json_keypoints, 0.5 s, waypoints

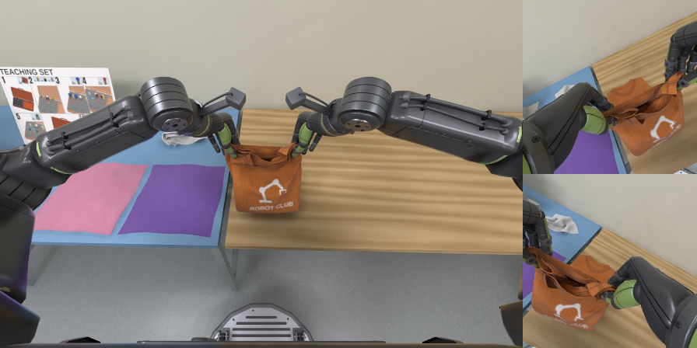R 483 -84 231, -3 28 -96, 100 4 -2, 3, tips 16 35 125, 17 54 126, 3 52 126, -12 47 122, -28 49 109. L 479 67 231, -5 -29 -96, -100 6 4, 1, tips 14 -36 125, 21 -52 126, 4 -53 127, -12 -47 122, -28 -49 109. Base. Head 0 50. Camera 100 0 593, 64 0 -77, 0 -100 0
{"right": {"points": [486.8, -118.2, 346.5, 471.5, -84.6, 231.7, 494.5, -83.8, 231.2], "thumb": [15.8, 34.6, 125.1], "index": [16.7, 53.6, 125.9], "middle": [3.3, 51.8, 126.3], "ring": [-12.5, 46.8, 121.8], "little": [-27.9, 49.3, 109.2]}, "left": {"points": [485.0, 101.9, 345.2, 468.4, 67.5, 230.9, 489.5, 66.3, 230.2], "thumb": [13.5, -36.3, 124.8], "index": [21.3, -52.3, 126.1], "middle": [4.0, -52.7, 126.6], "ring": [-12.4, -47.2, 121.9], "little": [-27.8, -49.2, 109.4]}, "base": [0.0, 0.0, 0.000], "head": [0.000, 0.873]}

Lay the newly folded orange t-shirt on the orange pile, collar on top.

{"right": {"points": [636.8, -119.7, 253.0, 591.1, -87.5, 146.3, 610.1, -85.2, 140.8], "thumb": [17.3, 60.8, 114.8], "index": [19.4, 37.5, 119.7], "middle": [4.4, 44.1, 121.9], "little": [-27.8, 49.2, 109.2]}, "left": {"points": [634.7, 98.0, 250.6, 587.3, 65.7, 144.8, 606.2, 62.8, 139.0], "thumb": [18.0, -61.6, 114.8], "index": [20.0, -37.0, 119.5], "middle": [4.6, -44.1, 122.5], "ring": [-12.3, -47.4, 121.8], "little": [-27.8, -49.4, 109.3]}, "head": [0.002, 0.873]}
